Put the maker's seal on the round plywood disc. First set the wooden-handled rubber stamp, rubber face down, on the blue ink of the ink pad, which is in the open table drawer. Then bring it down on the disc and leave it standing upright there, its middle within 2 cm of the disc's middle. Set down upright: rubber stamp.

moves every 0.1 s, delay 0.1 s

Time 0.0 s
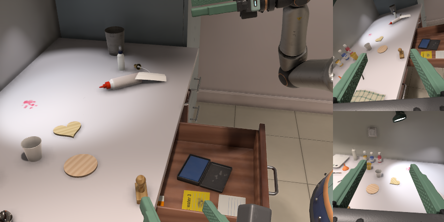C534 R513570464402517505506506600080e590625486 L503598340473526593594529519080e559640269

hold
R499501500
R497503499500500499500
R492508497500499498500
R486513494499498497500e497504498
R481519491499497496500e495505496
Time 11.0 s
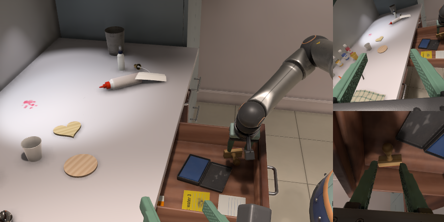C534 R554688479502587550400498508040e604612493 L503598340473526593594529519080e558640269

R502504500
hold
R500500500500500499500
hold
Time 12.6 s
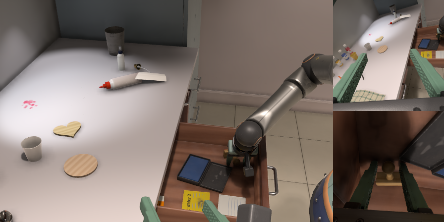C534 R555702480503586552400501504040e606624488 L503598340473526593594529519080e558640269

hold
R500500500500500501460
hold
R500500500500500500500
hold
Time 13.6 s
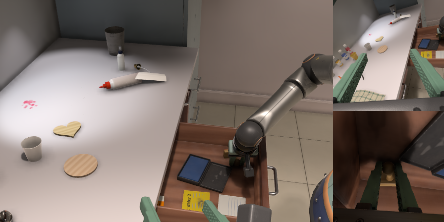C534 R555702480502586552400500504022e606624488 L503598340473526593594529519080e558640269

Re507507496
Re509510494
R500498501
R500492501
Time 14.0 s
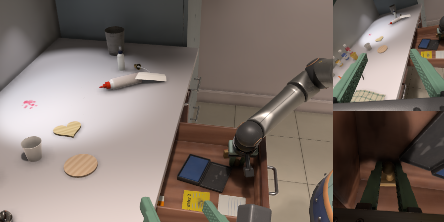C534 R555702480502586551400500504022e609626487 L503598340473526593594529519080e559640269

R499484500
R497475499
R495469499498502502500e493476511
R494472499495506506500e495467513
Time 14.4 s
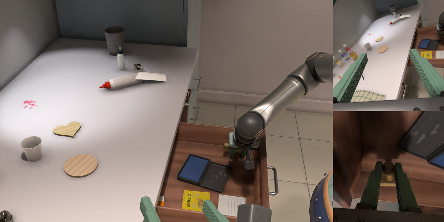C534 R554694479502586551400500504022e608623489 L503598340473526593594529519080e558640269

R493476499492510508500
R492483497491511509500
R492487496491511510500e516492501
R493489498491511511500e529514492
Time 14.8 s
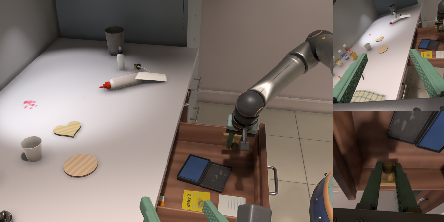C534 R550684478497591540402489519022e607608494 L503598340473526593594529519080e559640269

R493489499491511511500
R491490499491511511500
R491491498491511511500
R491491498491511511500
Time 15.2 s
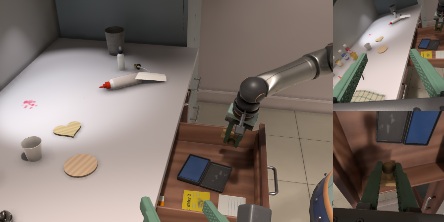C534 R547680477487595527410477537022e619615490 L503598340473526593594529519080e559640269

R491491498491511510500
R490492498491511510500
R490494498491511511500
R490494497491511511500
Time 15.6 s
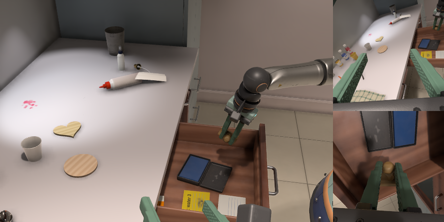C534 R543677475476596516422471555022e626622484 L503598340473526593594529519080e559640269

R490494497491511510500
R490494498491511510500
R489495498491511511500
R490496498491511511500
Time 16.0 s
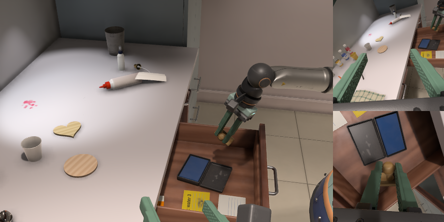C534 R539674474463593508437469571022e631628479 L503598340473526593594529519080e559640269

R490496498491511511500
R490496498491510510500
R490497498491510510500
R490498498490511511500
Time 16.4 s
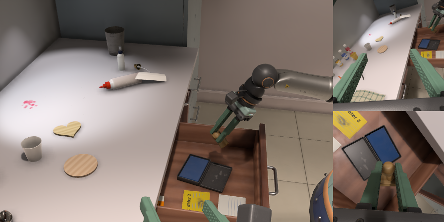C534 R534672473449586502455471585022e635635472 L503598340473526593594529519080e559640269

R490498498491511511500
R490498498491511510500
R491499498491511510500
R491500499491511510500
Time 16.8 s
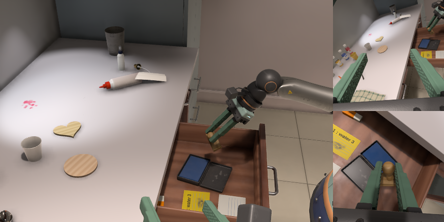C534 R530672472436577500474479594022e637641463 L503598340473526593594529519080e559640269

R491501500491511511500
R491502500490511511500
R492502499490511510500
R492502499491511510500
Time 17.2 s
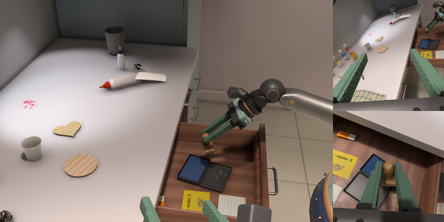C534 R526672472425566500493491599022e639648453 L503598340473526593594529519080e559640269

R493502500491510510500
R494503500491511511500
R494505500491511511500
R493507500491510510500
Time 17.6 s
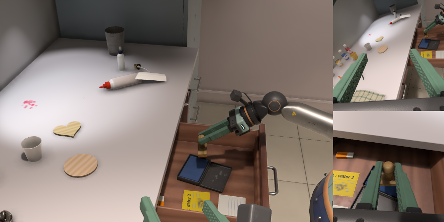C534 R523674471416554505510506599022e638653441 L503598340473526593594529519080e559640269

R493511501492509508500
R494517500495506506500
R495521499498503503500
R497519500
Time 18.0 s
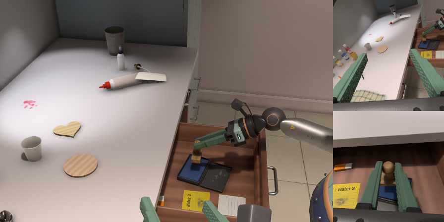C534 R520680471411545510519517597022e637656432 L503598340473526593594529519080e559640269

R499512500
R500505500
hold
hold
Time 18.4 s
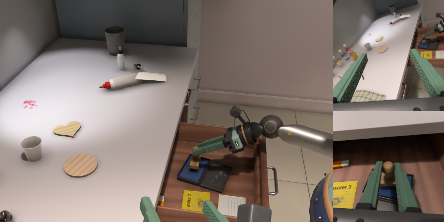C534 R519684471411545510520517597022e636656431 L503598340473526593594529519080e559640269

R499504499
R499508497
R499509497
R499508498
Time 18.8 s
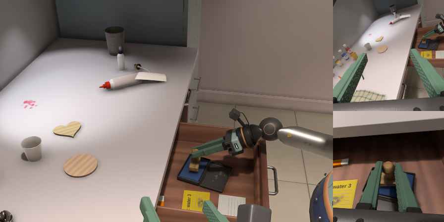C534 R519686471411545510519517597022e636657431 L503598340473526593594529519080e559640269

R499507499
R500505500
R501505500
hold
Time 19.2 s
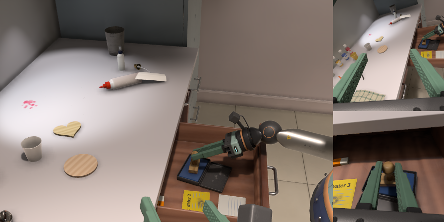C534 R518688470411544510519517597022e636657431 L503598340473526593594529519080e559640269

hold
R501499500
R501490500
R499475500
R497464499
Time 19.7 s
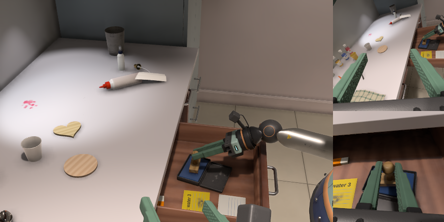C534 R519686470411545510520517597022e636657430 L503598340473526593594529519080e559640269

R492456497499499500500
R487453495499498500500
R479454492500496500500
R472459490500495500500
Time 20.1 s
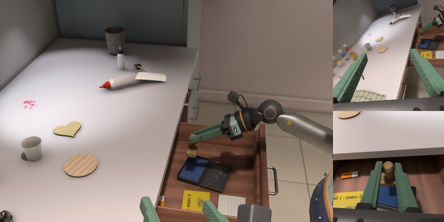C534 R515668469411545508518518597022e631659432 L503598340473526593594529519080e559640269

R464467487500495501500
R458474484500494501500
R454483483500494500500
R451491483500494500500
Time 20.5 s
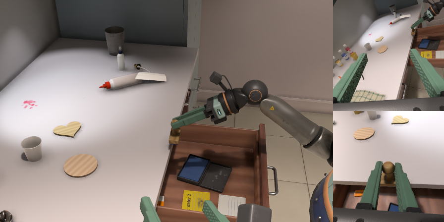C534 R500653463411545502511518598022e613662441 L503598340473526593594529519080e559640269

R450496481500494501500
R451499481500494501500
R450500481500494500500
R450500481499494500500
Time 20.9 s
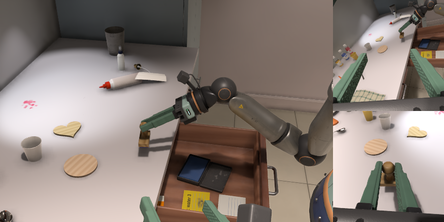C534 R479650456411545494502517598022e593661445 L503598340473526593594529519080e559640269

R450500481499495501500
R451501481500495501500e458488493
R453502482500495500500e461486491
R456504483500496500500
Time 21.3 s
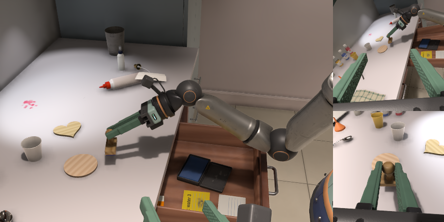C534 R457650448412545487495518598022e574656444 L503598340473526593594529519080e559640269

R463509485500497501500
R473513489
R484513493
R493512496
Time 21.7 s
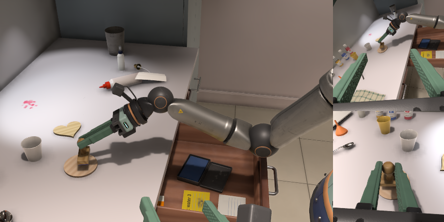C534 R441653442412545483490517598022e561650441 L503598340473526593594529519080e559640269

R498507499
hold
hold
hold
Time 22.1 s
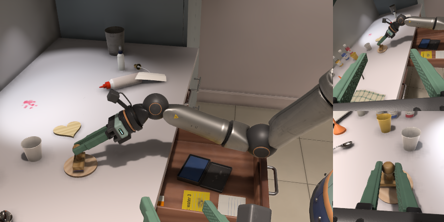C534 R439657441412544483490517598022e560650440 L503598340473526593594529519080e559640269

R501503501
R501506502
R501507503
R501506503
R500505501
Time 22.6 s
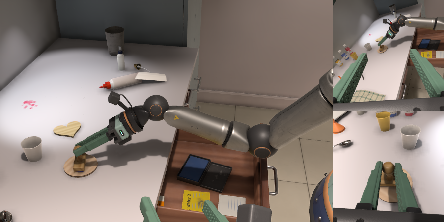C534 R439658442412544483490517598022e561650440 L503598340473526593594529519080e559640269

R500506500
hold
R501507500
R501507500500500498500
hold
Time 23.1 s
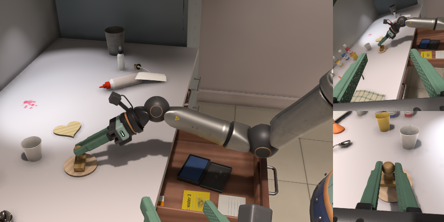C534 R439659442411543483490517598022e561651441 L503598340473526593594529519080e559640269

hold
R501506500500500498540
R501505500500500498540
R500502500500500499540
R499496499500500500540
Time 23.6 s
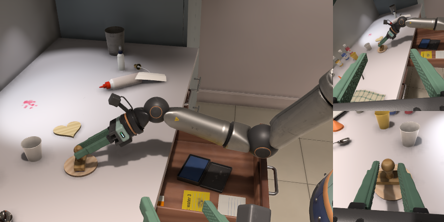C534 R440660442412545483490518598038e561651441 L503598340473526593594529519080e559640269

R500496500500500500538
R501497500
R503495500
R505490501
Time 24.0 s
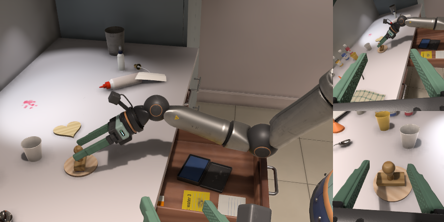C534 R440658442412544483490518598074e561650441 L503598340473526593594529519080e559640269

R508482502
R512475503
R515470503e502500503
R515469503e500499503
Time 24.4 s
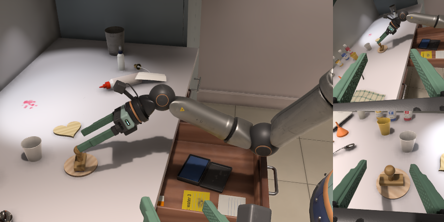C534 R444650443412544483490518598080e562651442 L503598340473526593594529519080e559640269

R513472502
R511477503
R508484502
R505489501
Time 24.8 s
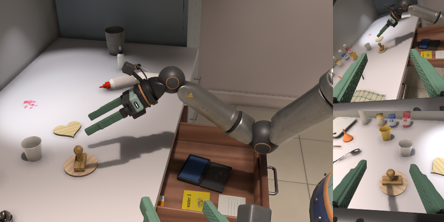C534 R450638444412544484491518598080e563650444 L503598340473526593594529519080e559640269

hold
hold
R500500500
hold
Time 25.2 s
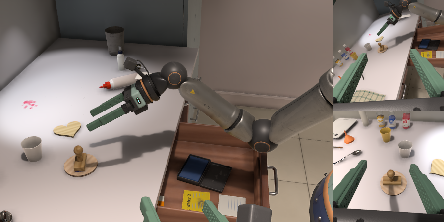C534 R450636444412545483491518598080e562650445 L503598340473526593594529519080e559640269

hold
hold
hold
hold
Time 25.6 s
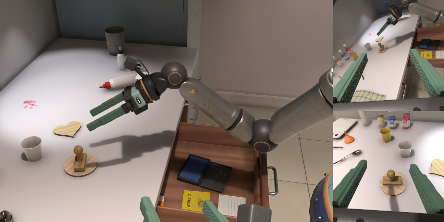C534 R451636444412544483490518598080e562650445 L503598340473526593594529519080e559640269

hold
hold
hold
hold
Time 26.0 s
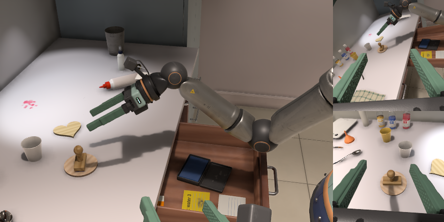C534 R451636444412544483490518598080e562650445 L503598340473526593594529519080e559640269

done
